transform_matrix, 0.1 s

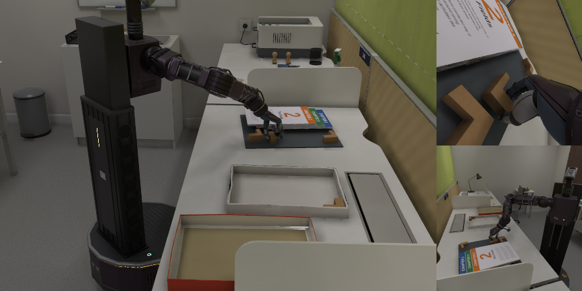R 387 -471 30, -13 -23 -97, 88 -48 -1, 23, tips 13 20 105, 20 56 106, 6 56 106, -8 34 56, -18 33 50. Base. Camera -918 -1663 812, 58 69 -42, 76 -65 -1
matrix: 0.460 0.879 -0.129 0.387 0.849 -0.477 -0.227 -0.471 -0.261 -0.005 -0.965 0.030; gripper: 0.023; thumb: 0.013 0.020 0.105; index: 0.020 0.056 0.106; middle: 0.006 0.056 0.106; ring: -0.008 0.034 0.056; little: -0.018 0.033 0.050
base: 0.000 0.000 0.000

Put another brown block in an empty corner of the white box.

matrix: 0.460 0.879 -0.129 0.387 0.849 -0.477 -0.227 -0.471 -0.261 -0.005 -0.965 0.040; gripper: 0.007; thumb: 0.013 0.034 0.101; index: 0.019 0.050 0.103; middle: 0.005 0.051 0.103; ring: -0.008 0.034 0.054; little: -0.018 0.033 0.049
